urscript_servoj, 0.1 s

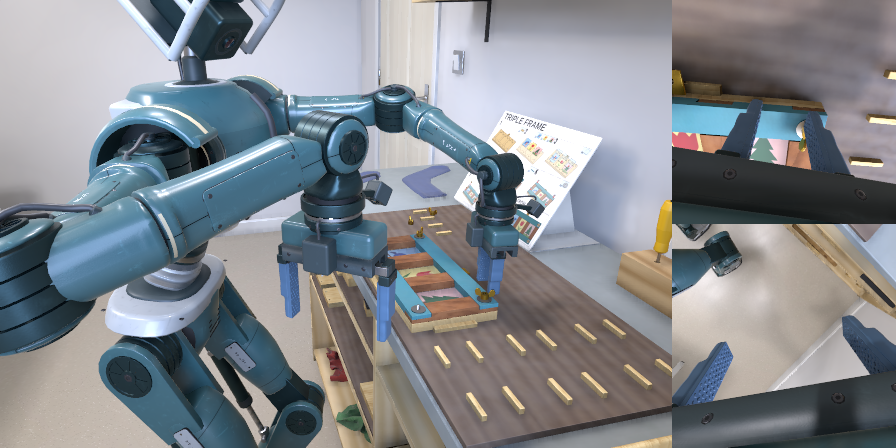R joints 91 86 -75 133 -79 101 -22, 299 -330 194, 0 0 -100, 94 -34 0, 110. L joints 94 7 -109 64 -78 75 67, 539 19 67, -1 0 -100, 21 -98 0, 43. Torso joints 379. Base. Camera 368 -844 515, -12 92 -36, 99 12 -2
servoj([1.5918, 1.5058, -1.3169, 2.3274, -1.3751, 1.7657, -0.3781]) # right
rq_move(0) # right
servoj([1.6400, 0.1164, -1.9058, 1.1218, -1.3530, 1.3170, 1.1737]) # left
rq_move(155) # left
set_torso([0.379])
set_base([0.000, 0.000, 0.0000])

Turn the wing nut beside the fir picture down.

servoj([1.5918, 1.5074, -1.3169, 2.3277, -1.3748, 1.7649, -0.3796]) # right
servoj([1.6345, 0.0732, -1.9001, 1.0894, -1.3538, 1.3146, 1.1891]) # left
rq_move(152) # left
set_base([0.000, 0.000, 0.0001])
